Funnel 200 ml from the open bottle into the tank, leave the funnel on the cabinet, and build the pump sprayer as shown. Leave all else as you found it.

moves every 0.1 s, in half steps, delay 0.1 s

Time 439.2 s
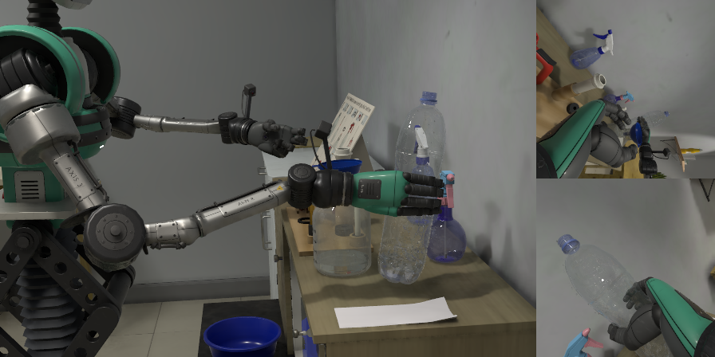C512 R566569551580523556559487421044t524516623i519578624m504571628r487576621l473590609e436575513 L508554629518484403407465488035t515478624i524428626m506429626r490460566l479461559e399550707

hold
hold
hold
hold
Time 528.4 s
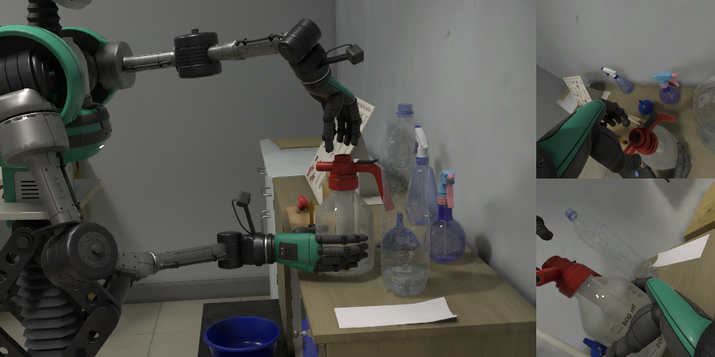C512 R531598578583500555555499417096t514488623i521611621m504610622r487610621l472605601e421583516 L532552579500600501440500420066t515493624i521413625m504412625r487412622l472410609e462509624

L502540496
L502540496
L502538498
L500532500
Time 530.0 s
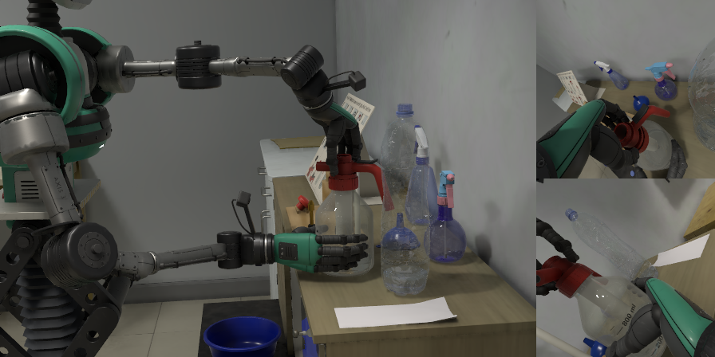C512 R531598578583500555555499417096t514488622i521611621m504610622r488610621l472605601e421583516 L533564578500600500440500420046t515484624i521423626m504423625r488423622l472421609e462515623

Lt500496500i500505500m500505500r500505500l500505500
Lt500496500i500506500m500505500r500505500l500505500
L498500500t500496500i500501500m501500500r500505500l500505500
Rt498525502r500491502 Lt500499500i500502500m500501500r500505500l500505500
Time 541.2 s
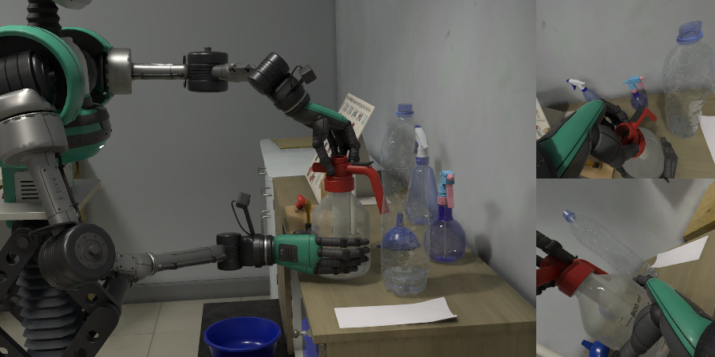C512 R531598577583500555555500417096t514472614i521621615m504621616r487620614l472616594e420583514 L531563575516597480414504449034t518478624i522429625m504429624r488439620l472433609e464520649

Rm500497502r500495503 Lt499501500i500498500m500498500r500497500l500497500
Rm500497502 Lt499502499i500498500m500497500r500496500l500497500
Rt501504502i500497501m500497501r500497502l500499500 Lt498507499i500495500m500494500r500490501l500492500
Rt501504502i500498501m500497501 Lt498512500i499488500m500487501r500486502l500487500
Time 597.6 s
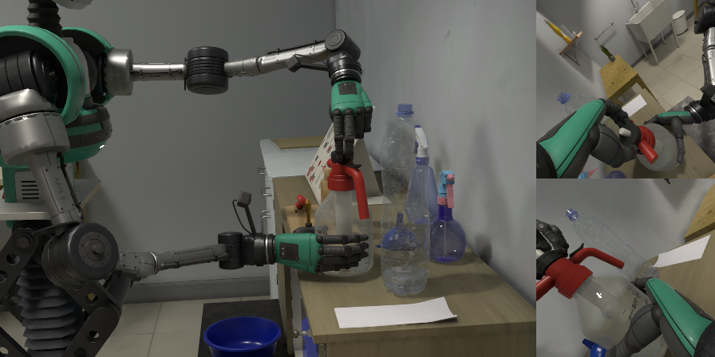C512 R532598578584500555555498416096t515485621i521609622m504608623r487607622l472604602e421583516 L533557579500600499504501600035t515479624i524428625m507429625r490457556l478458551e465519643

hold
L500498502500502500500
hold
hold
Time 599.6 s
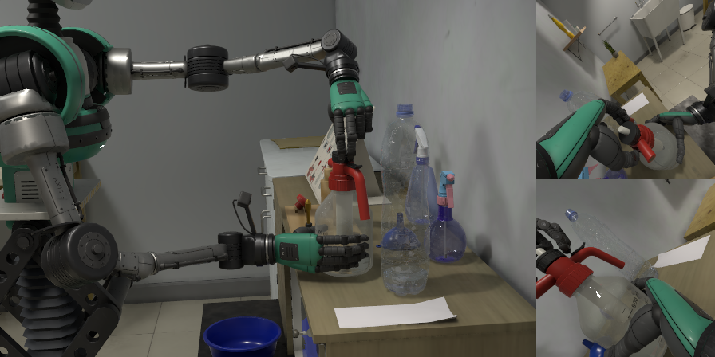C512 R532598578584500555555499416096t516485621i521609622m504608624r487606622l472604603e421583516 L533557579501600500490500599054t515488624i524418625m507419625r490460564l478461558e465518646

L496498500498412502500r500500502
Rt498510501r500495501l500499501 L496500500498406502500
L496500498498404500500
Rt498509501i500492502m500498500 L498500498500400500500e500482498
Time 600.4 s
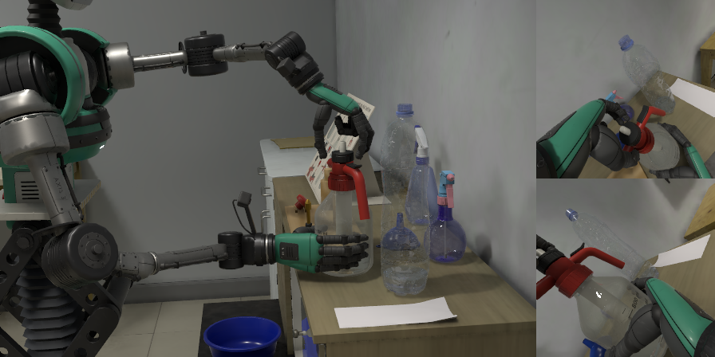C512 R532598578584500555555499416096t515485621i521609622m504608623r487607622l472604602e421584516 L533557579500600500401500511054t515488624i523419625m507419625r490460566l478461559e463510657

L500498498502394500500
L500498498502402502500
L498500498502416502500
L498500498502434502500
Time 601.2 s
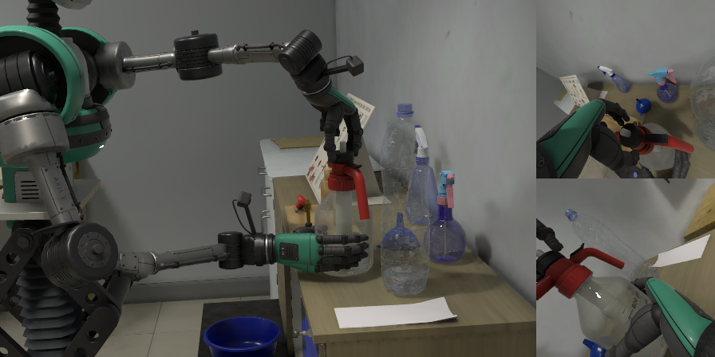C512 R532598578584500555555499416096t515485621i521609622m504608623r487607622l472604602e421583516 L533557579500600500440500420050t515486625i523421626m507421625r490460566l478461559e462510624

Lt501483497i499508499m499508498r500500498l501500499
Lt500501500i500504500m500503500r499500500l501500501
Rt499509502i500492503 Lt500493498i500505499m500504499l501500500
Lt502478494i499512497m500509497r500500498l500500499
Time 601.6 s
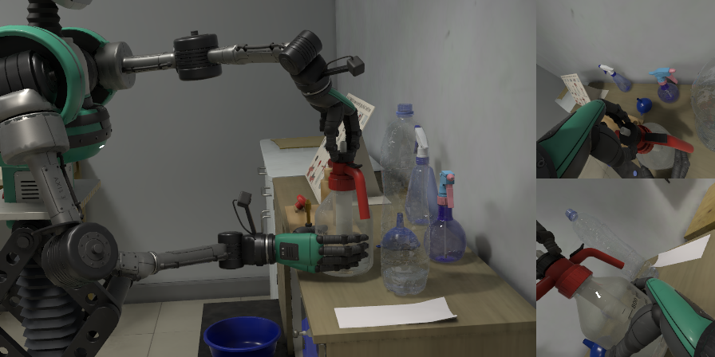C512 R532598578584500555555499416096t515485621i521609622m504608623r487607622l472604602e421583516 L533557579500600501440500420037t515479624i523427626m506428625r490460565l479461559e462510624

Lt504462486i498517495m499515495l500500497
L500498500500506500500t504465487r500500497
Rt500508502i500493502 L500498500500520500500t504466488i498519495m500515495r500500497l501500497e507490526
Rt500507501m500499500r501496501 L500498500500534500500t503469490i498518496m500514496r500500497
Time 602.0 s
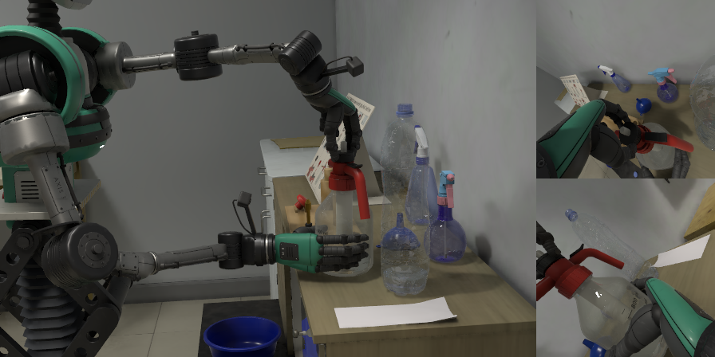C512 R532598578584500555555499416096t515485621i521609622m504608623r487607622l472604602e421583516 L533557579500600501438500422033t515476624i523427625m505429624r490460563l479461557e462510624

Rt500506501i500494502 L500498502500550500500t502473491i499517496m500512496l501499498
L500498502500560500500t502477493i499514497m500509497r500500497l500500498
Rt499508501i499493502 L500498502500566500500t501481495i499511498m500507498l500500498
Ri499492502m500498500 L498498500498568500500t501484496i498510498m500506498r500499497l500500498e506498574
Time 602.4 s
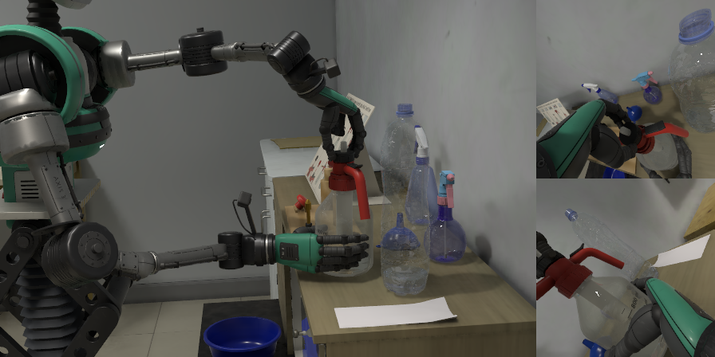C512 R532598578584500555555499416096t515485621i521609622m504608623r487607622l472604602e421583516 L533557579500600502414501449034t515477624i524427625m506429624r490460560l479460554e464509636

Rr500495501 L498498500498568500500t501486497i498509498m500505499l500499498
Rt499510502i500491503m500497501 L500498500500566500500t501487497m500505499
L500498500500566500500t501486497r499499499e496506556
L500498500498568500500t501482496i499511498m500507498l500499499
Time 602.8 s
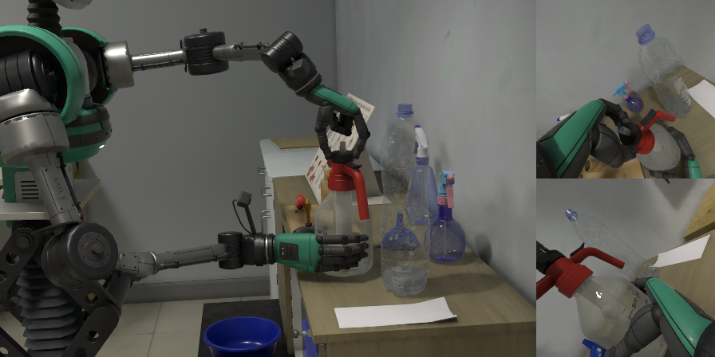C512 R532598578584500555555499416096t515485621i521609622m504608623r487607622l472604602e421583516 L533557579500600502400501495035t516477624i523427625m506429625r490459557l479459552e464509650

L500498502498568500500t501480495i499512498m500508498r500499499
L500498502498568500500t501479495r500499499
L500498500498568500500t500480495e493514532
L500498498498568500500t500482495r500499499
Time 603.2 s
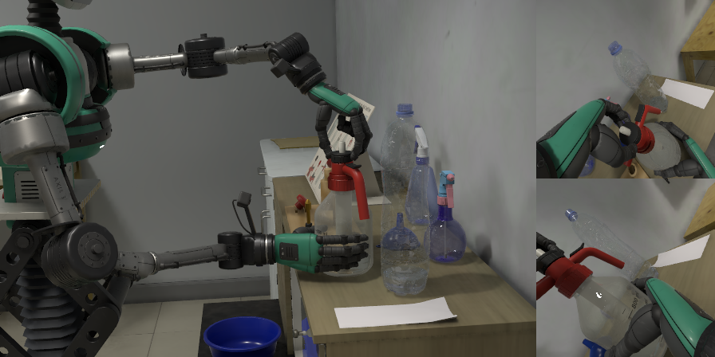C512 R532598578584500555555499416096t515485621i521609622m504608624r487607622l472604602e421583516 L533557579501600501407500537034t516477624i524426626m506428625r490458556l478458551e463512659

L500498500498566500500t500483496
Rt499509501i499492502m500498500 L500498500498568500500t501484496i499512497m501508497
L502498500500568498500t501485497i499511498m501507498
L502498500500568498500
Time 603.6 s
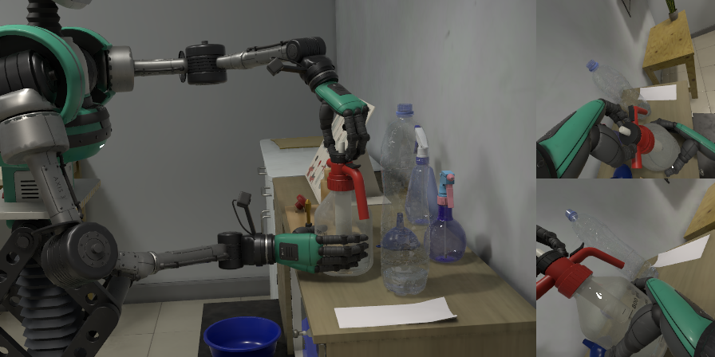C512 R532598578584500555555499416096t515485621i521609622m504608624r487607622l472604602e421583516 L533557579501600500440500580034t515477624i524427626m506428625r490457556l478458551e462516661

L500498500500568500500
L500498500500566500500t501485497
Rt499510502i500492503m500497501 L500498498500564498500t501486497i499510498m500506498
L500498500500556498500t501487497i499509498
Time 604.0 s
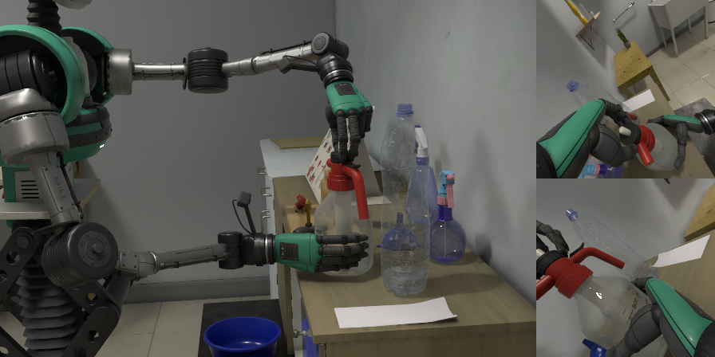C512 R532598578584500555555499416096t515485620i521608622m504608623r487607622l472604602e421583516 L533558579501600500478500597035t515477624i524427626m507428625r490457556l478458551e464520652

L500498500500544500500
L500498500500530500500t501488497
Lt501487497m500505498
Lt502486497
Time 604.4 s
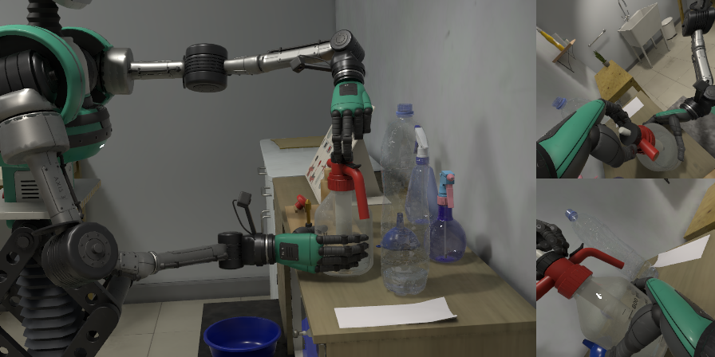C512 R532598578584500555555499416096t514485621i521609622m504608624r487607622l472604602e421583516 L533558579500600499511501599035t515478624i524427626m507428625r490457556l478458551e464517638

Rt501509502m500498500 Lt502484496i498509498m500506498
Lt502483496i498510498m500507498
Lt502482496
Li499511498
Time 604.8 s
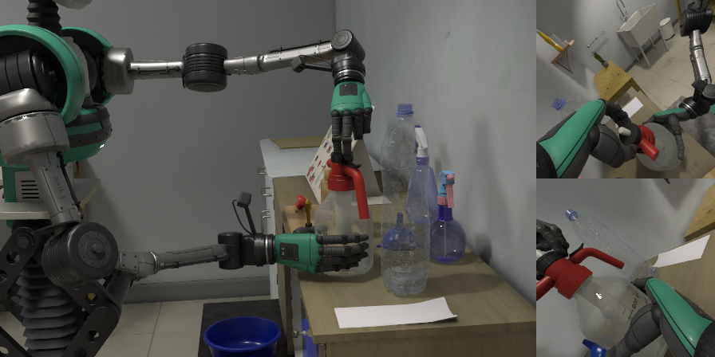C512 R532598578584500555555499416096t515485621i521609622m505608624r487607622l472604602e421583516 L533558579501600499512501599035t515477624i524427626m507428625r490457556l478458551e464517637

hold
Ri499493502r499495502
L498494502t502484496
hold
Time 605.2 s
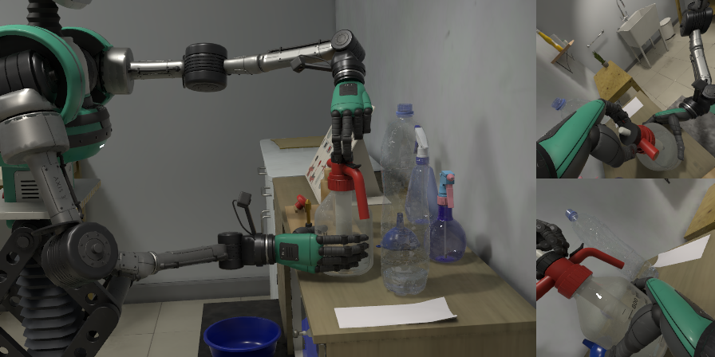C512 R532598578584500555555499416096t515485621i521609622m505608624r487607622l472604602e421583516 L533558579501600499511500599035t515477624i524427626m507428625r490457556l478458551e464517637

hold
Lt503485497i498510498
hold
Lt502488497i499508498m500505498
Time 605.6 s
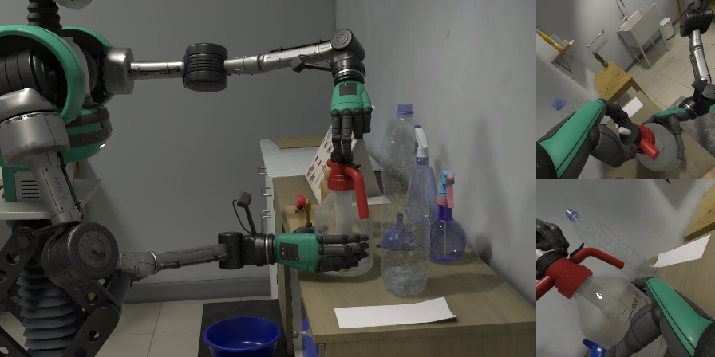C512 R532598578584500555555499416096t515485621i521609622m505608624r487607622l472604602e421583516 L533558579501600499511500599035t515477624i524427626m507428625r490457556l478458551e464517638

Lt501496499i500503499m500502499
Lt500501500i501500500m500499500
Lt500501500i500499500m500499500
L498496500t500502500i500498500m500498500
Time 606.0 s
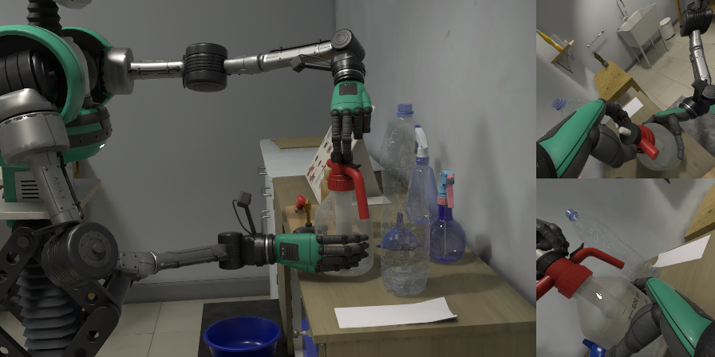C512 R532598578584500555555498416096t515485621i521609622m505608624r487607622l472604602e421583516 L533557579501600499511500599038t515478624i524425626m507427625r490457556l478458551e464517637

Lt500502500i500498500m500498500
Lt500505500i500495500m500495500r500500501l500500501
Lt500508500i500494500m500492500r500500503l500501504
Lr500501504l500501503
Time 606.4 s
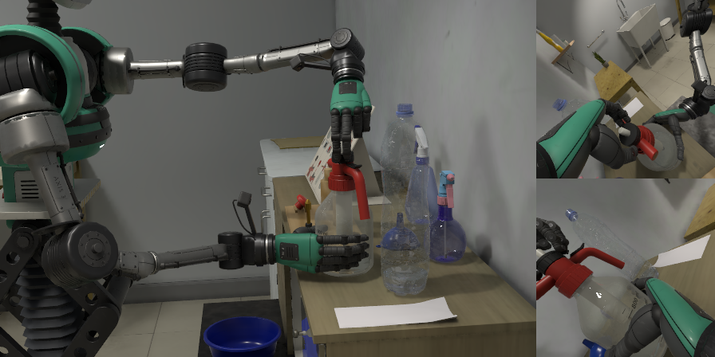C512 R532598578584500555555499416096t515485621i521609622m504608623r487607622l472604602e421583516 L533557579501600499511501599042t515481624i524423626m507424625r490457556l478458551e464517638

Li499498500m500497500r500502507l501502505
Lr500501504l500501503
Lm500501500r499499504l500500503
Lr500500502l500500502e500494506
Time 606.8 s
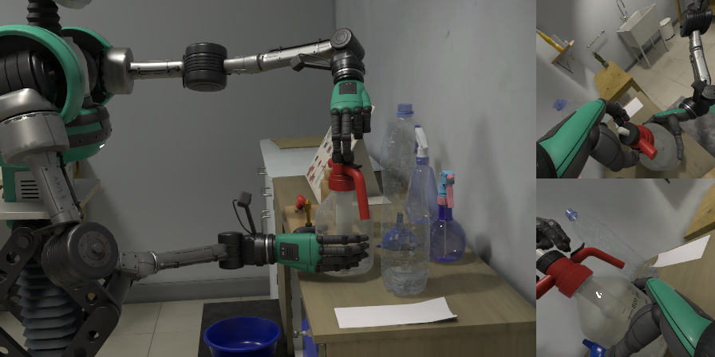C512 R532598578584500555555499416096t516485621i521609622m504608623r487607622l472604602e421583516 L533557579501600499511501599054t515487624i524418626m507418625r490459562l478460556e464517638

L498500500500488500500r500500502
L500498500500472500500l501500501
L498498502500454500500r500501501l501500501
L498498502500438500500r500501501
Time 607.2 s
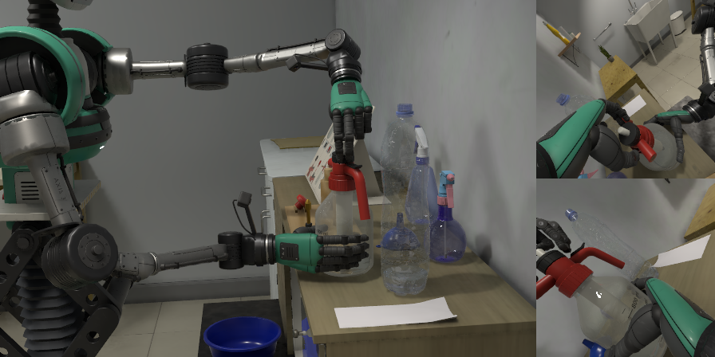C512 R532598578584500555555499416096t516485621i521609622m504608623r487607622l472604602e421584516 L533557579501600500498500600054t515487624i523418626m507418625r490459565l478460558e465517643

L496500500498422500500
Rt499508501r501494501 L496498498498410500500r500500501l500501501e490476568
L496498498498404502500
L496498498498404502500
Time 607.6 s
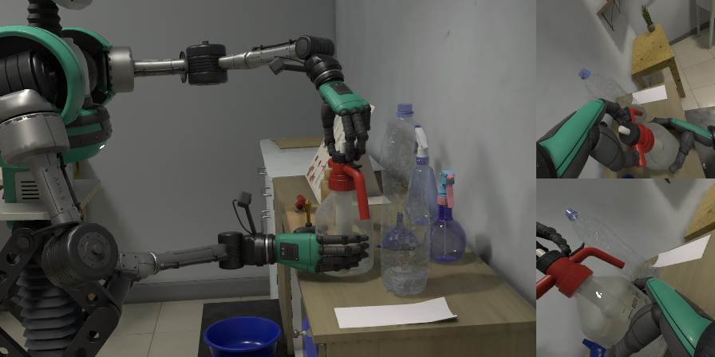C512 R532598578584500555555499416096t516485621i521609622m504608623r487607622l472604602e421584516 L533557579501600501444500583054t515487624i523419626m507418625r490460566l479461559e463516659

Rt499509502i500491503 L496502498500400502500e500480494
L498500498500396502500
Rt499510502i500490503m500497501 L500500498500392500500
L500498498502392500500
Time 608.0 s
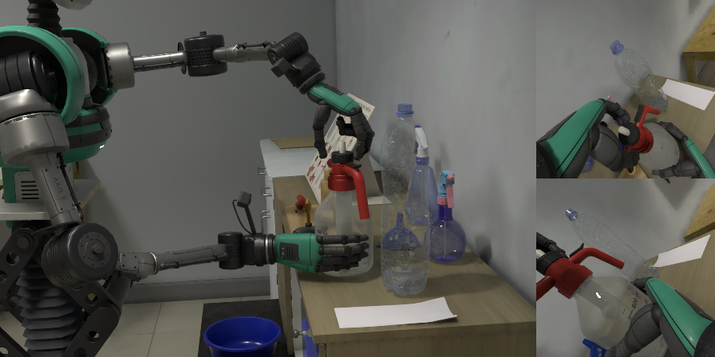C512 R532598578584500555555499416096t515485621i521609622m504608623r487607622l472604602e421584516 L533557579500600500403500525054t515487624i523419626m507418625r490460566l479461560e463511659

L500498498502392500500e505482406
Ri500492502 L500500498502396502500
Rt500509501 L500500498502406502500
L498500498502418502500
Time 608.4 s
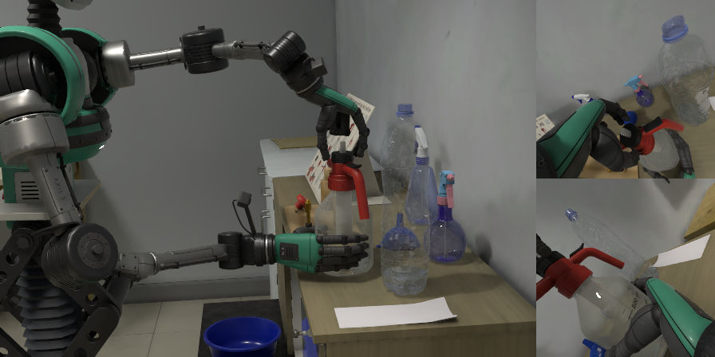C512 R532598578584500555555499416096t515485621i521608622m504608624r487607622l472604602e421584516 L533557579500600500412500453054t515487624i523419626m507418625r490460566l479461560e464508642

L496500500502436502500
Rt499510502 L496500500502454500500t500499500
Rt499512502i500490503m499496500 L496500500500472500500t500494500i500506500m500506500
Rr500494502 Lt500489500i500512500m500512500
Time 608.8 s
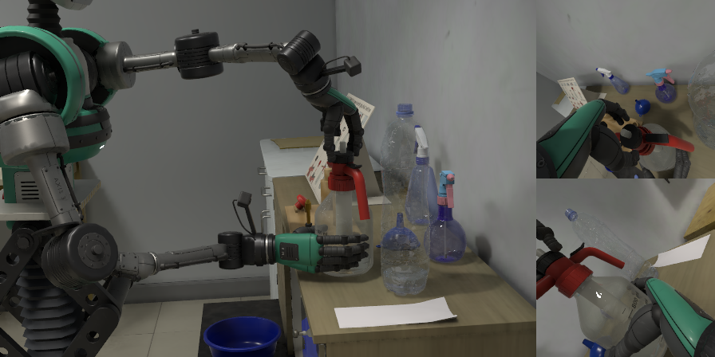C512 R532598578584500555555499416096t515485621i521608622m504608624r487607622l472604602e421584516 L533557579500600501438501421054t515487624i523419626m507418625r490460566l479461560e462510626

Lt501494500i500503500m500503500r500500499
Rt499513502 Lt502480496i499509498m499509497r500500497l500499498
Lt503468490i499514496m499513495l501500497
Ri500489504m500496501r500493501 Lt503465488i499517496m499516495r500500497l501499497
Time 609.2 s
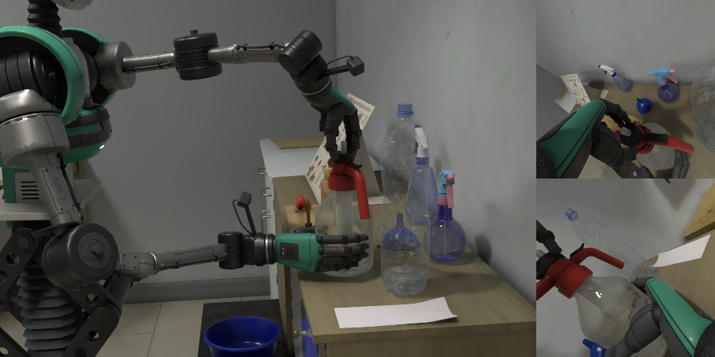C512 R532598578584500555555499416096t515485621i521608622m504608623r487607622l472604602e421584516 L533557579500600501440500420036t515477624i523426625m506427624r490460564l478461559e462510624

Rl500498501 L500500502500508500500t503464486i498519495m500515495r500500497l501499497
Ri499489503 L500498502500522500500t503469489i498517496m500512496r500500497e509490528
L500498502500540500500t502478493i498512497m500508497r500500497l500500498
Rt499511502i499490502m500497500r500494502l500499500 L500498502500556500500t501483496i499510498m500506499r500500497l500500498
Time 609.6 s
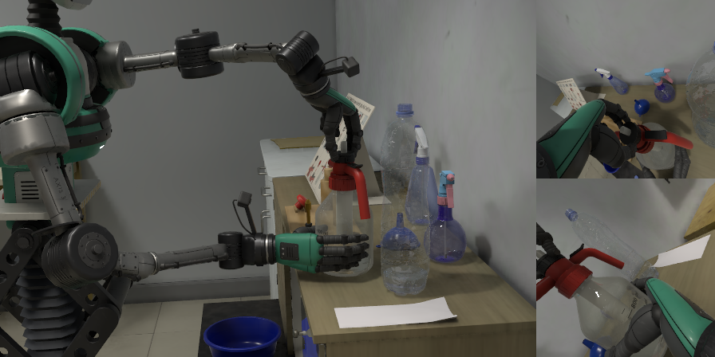C512 R532598578584500555555499416096t515485621i521608622m504607624r487606622l473603603e421584516 L533557579500600501432501426034t515476624i524426625m506428624r490460561l479460555e463509626

L498498502500566500500l500500498
Ri500491503l499500500 L498498502500570500500r500499497l500499498e507494578
Rt499512502i500490503l500501500 L500500500500570500500t501482495m501507498l500499498
Rt499514503i500489504m500496501r500493502 L500498500500570500500
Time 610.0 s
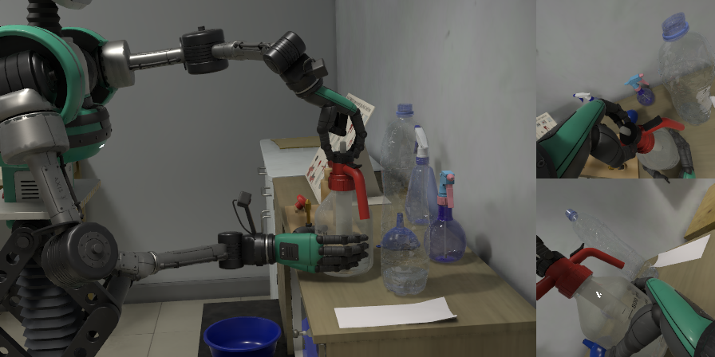C512 R532598578584500555555499416096t515485621i521609622m504608623r487607622l472604602e421583516 L533557579500600501406501465035t515476624i524426625m506428625r490459558l479459553e464508641

Rl500499501 L500498500498572500500t501484496i498509498m500506498r499499499l500499499
Rt499513502i500489503l500496502 L500498500498572500500t501483496i498510498l500499499e494506562
Rt499513502r500494501 L500498500498572500500t501482495m500507498r499499499
Rt499511502i500491502m500498500 L500498500498570498500t501481495i499511498m500508498r500499499
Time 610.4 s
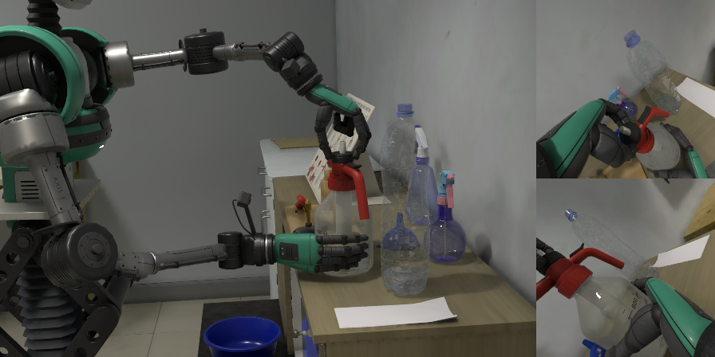C512 R532598578584500555555499416096t515485621i521608622m504607624r487606622l472603603e421583516 L533557579500600502401500515035t516476624i523426625m506428625r490458556l478458551e463509654

Rl500501500 L500498500498570498500t501480494m500508497
Rt499510502i500492503 L500496500498570500500i499512497
Ri500491503m500497501 L502496502498570500500t499479494r500499500
Rt499511502i500490503l500498501 L504498502498572500500t498479494i499514497m501508498
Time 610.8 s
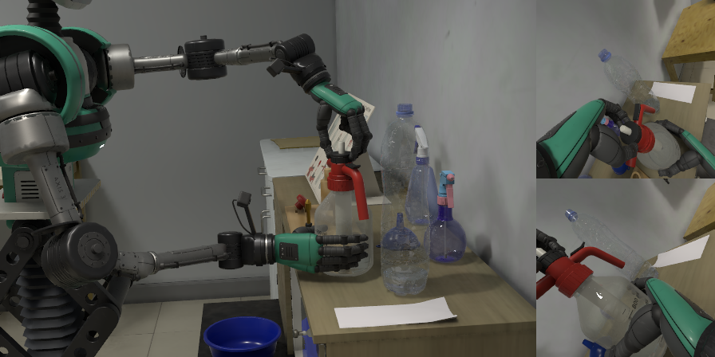C512 R532598578584500555555499416096t515485621i521609622m504608623r487607622l472604602e421583516 L533557579501600501420500560034t518476624i523425625m505429624r490457556l478458551e462513661

L506498502500570498500t497475492i499519496m501511497
L506496500500568498500m501511497
L504496498500560498500t495475492e505508464
Rt499509501i499492502m500497500l501500500 L502498498498546500500t497480494i499517497m500505499
